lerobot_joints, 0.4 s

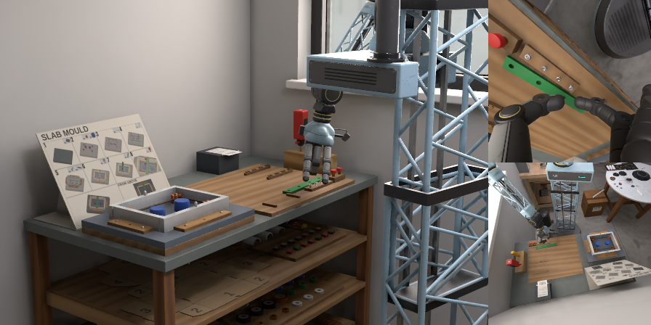R joints 55 71 34 122 -112 24 -69, 527 -148 931, 11 12 -99, -77 64 -1, 15, tips 0 -21 158, 30 125 156, 0 18 160, -30 123 158. Torso joints 830. Base. Camera -1216 1608 1543, 75 -63 -23, -64 -76 -1
{"j1.pos": 55.4, "j2.pos": 71.4, "j3.pos": 34.0, "j4.pos": 122.0, "j5.pos": -112.5, "j6.pos": 24.4, "j7.pos": -68.9, "grip.pos": 10, "thumb_x.pos": 0.0, "thumb_y.pos": -20.8, "thumb_z.pos": 157.8, "index_x.pos": 30.3, "index_y.pos": 125.1, "index_z.pos": 156.5, "middle_x.pos": 0.0, "middle_y.pos": 17.9, "middle_z.pos": 160.0, "ring_x.pos": -30.3, "ring_y.pos": 123.3, "ring_z.pos": 158.3, "t1.pos": 830.4, "forward.pos": 0.0, "left.pos": 0.0, "turn_left.pos": 0.0}

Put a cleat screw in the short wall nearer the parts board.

{"j1.pos": 56.0, "j2.pos": 76.5, "j3.pos": 34.1, "j4.pos": 119.8, "j5.pos": -117.2, "j6.pos": 26.5, "j7.pos": -66.8, "grip.pos": 10, "thumb_x.pos": 0.0, "thumb_y.pos": -20.5, "thumb_z.pos": 157.7, "index_x.pos": 30.3, "index_y.pos": 125.8, "index_z.pos": 155.7, "middle_x.pos": 0.0, "middle_y.pos": 18.2, "middle_z.pos": 160.2, "ring_x.pos": -30.3, "ring_y.pos": 125.1, "ring_z.pos": 157.0, "t1.pos": 828.5, "forward.pos": 0.0, "left.pos": 0.0, "turn_left.pos": 0.0}
